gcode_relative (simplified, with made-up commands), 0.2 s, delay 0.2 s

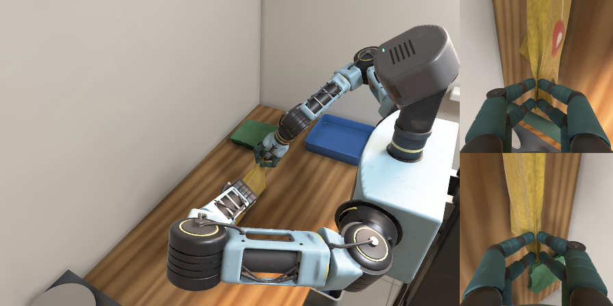R 474 -219 172, 50 0 -87, 87 0 50, 0, tips 18 -9 128, 19 7 129, -19 10 129, -19 -8 128. L 475 133 171, 51 0 -86, -86 0 -51, 1, tips 18 9 128, 19 -8 129, -19 -8 129, -19 8 129. Base. Camera 57 647 987, 42 -65 -63, -86 -51 -4

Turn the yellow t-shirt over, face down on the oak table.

T1 G91 G1 X-17.2 Y0.6 Z-18.2 A0.0 B0.0 C0.0 S0.0
T2 G91 G1 X-17.8 Y-0.1 Z-18.7 A0.0 B0.0 C0.0 S0.0
